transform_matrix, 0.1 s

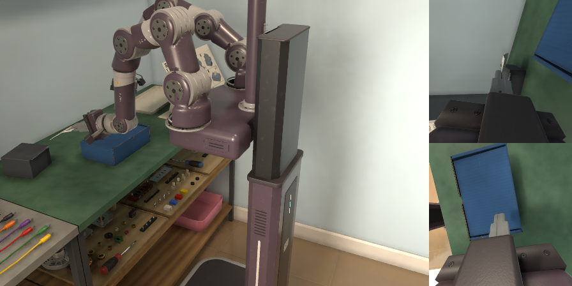R 536 -66 136, -1 43 -91, 100 0 -1, 0. L 536 161 153, 96 2 -27, -27 -5 -96, 0. Base. Camera -491 1090 731, 41 -80 -44, -89 -46 0
right matrix: -0.002 1.000 -0.007 0.536 0.905 0.005 0.425 -0.066 0.425 -0.005 -0.905 0.136; gripper: 0.000
left matrix: 0.038 -0.269 0.962 0.536 -0.998 -0.053 0.024 0.161 0.045 -0.962 -0.270 0.153; gripper: 0.000
base: 0.000 0.000 0.000

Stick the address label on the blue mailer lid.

right matrix: -0.002 1.000 -0.006 0.536 0.905 0.004 0.425 -0.066 0.425 -0.005 -0.905 0.136
left matrix: -0.032 -0.283 0.959 0.508 -0.998 -0.040 -0.045 0.101 0.052 -0.958 -0.281 0.152
